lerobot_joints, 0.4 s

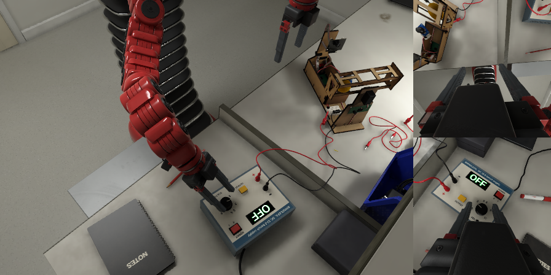R joints 12 17 18 15 53 -29 -45, 726 -380 964, 58 23 -79, 37 -93 0, 48. L joints 38 37 -36 6 23 -40 44, 594 -11 1146, 0 0 -100, 0 -100 0, 80. Torso joints 751. Camera 906 -629 1684, -40 40 -83, 70 72 1
{"right_j1.pos": 11.6, "right_j2.pos": 16.7, "right_j3.pos": 17.5, "right_j4.pos": 15.2, "right_j5.pos": 52.6, "right_j6.pos": -29.4, "right_j7.pos": -45.0, "right_grip.pos": 60, "left_j1.pos": 38.2, "left_j2.pos": 37.0, "left_j3.pos": -35.9, "left_j4.pos": 6.0, "left_j5.pos": 22.8, "left_j6.pos": -39.6, "left_j7.pos": 44.0, "left_grip.pos": 100, "t1.pos": 751.5}

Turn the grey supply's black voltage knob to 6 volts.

{"right_j1.pos": 11.2, "right_j2.pos": 16.5, "right_j3.pos": 17.0, "right_j4.pos": 14.5, "right_j5.pos": 51.4, "right_j6.pos": -28.4, "right_j7.pos": -46.5, "right_grip.pos": 60, "left_j1.pos": 38.1, "left_j2.pos": 37.0, "left_j3.pos": -35.9, "left_j4.pos": 6.0, "left_j5.pos": 22.8, "left_j6.pos": -39.6, "left_j7.pos": 44.0, "left_grip.pos": 100, "t1.pos": 751.5}
